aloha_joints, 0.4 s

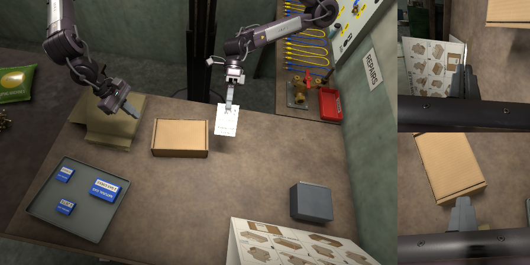R joints 63 44 -67 75 -67 9 36, 577 -155 200, 10 56 -82, 98 -19 -1, 0. L joints 22 52 -74 123 48 -55 -52, 501 162 211, 87 0 -50, -50 -1 -87, 0. Torso joints 891. Base. Camera 979 96 857, -48 -3 -87, -12 99 3
[0.391, 0.916, -1.296, 2.142, 0.831, -0.964, -0.911, 0.00, 1.094, 0.776, -1.167, 1.314, -1.177, 0.162, 0.623, 0.00, 0.891, 0.000, 0.000, 0.000]

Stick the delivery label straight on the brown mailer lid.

[0.390, 0.917, -1.293, 2.140, 0.821, -0.963, -0.902, 0.00, 1.096, 0.771, -1.169, 1.308, -1.178, 0.161, 0.622, 0.00, 0.891, -0.003, -0.061, 0.195]
